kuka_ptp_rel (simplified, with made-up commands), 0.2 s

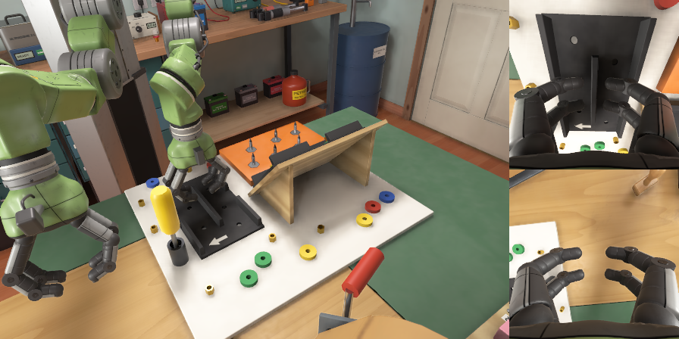R joints 65 -23 65 71 148 115 -147, 294 -595 149, 24 -24 -94, -71 -70 0, 30, tips 18 -23 131, 18 23 130, -18 23 130, -18 -23 130. L joints -65 35 -3 66 139 121 74, 304 -275 47, 0 0 -100, 63 77 0, 27, tips 18 22 131, 18 -22 130, -18 -22 130, -18 22 130. Torso joints 811. Base. Camera 636 -791 529, -29 76 -59, 95 31 -7

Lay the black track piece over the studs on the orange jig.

R: GRIP(30.6)
L: PTP_REL {A1 -0.11, A2 0.12, A3 -0.63, A4 -0.88, A5 1.20, A6 -2.11, A7 1.30}
L: GRIP(17.1)
L: SET_thumb({thumb_x 0.0, thumb_y -6.1, thumb_z -1.1})
L: SET_index({index_x 0.0, index_y 4.9, index_z -0.1})
L: SET_middle({middle_x 0.0, middle_y 4.9, middle_z -0.1})
L: SET_ring({ring_x 0.0, ring_y -4.9, ring_z -0.1})
